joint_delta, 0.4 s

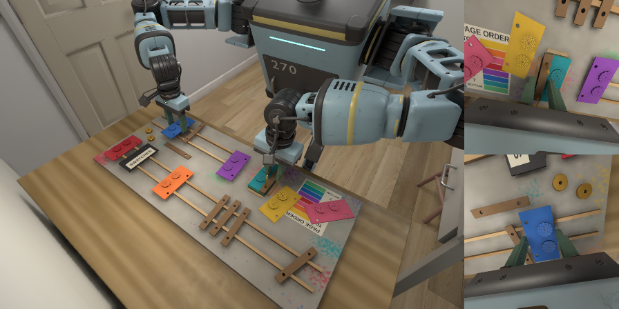R joints 123 59 -105 120 -93 79 -118, 435 -271 44, 0 0 -100, 0 -100 0, 54. L joints 127 31 -107 115 90 -76 83, 436 111 55, 2 1 -100, 0 -100 -1, 24. Torso joints 391. Base. Camera 833 277 561, -55 -43 -72, -60 80 -2

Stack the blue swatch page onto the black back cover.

R565359545487594547616495 L542542531464563454381507 B500500500
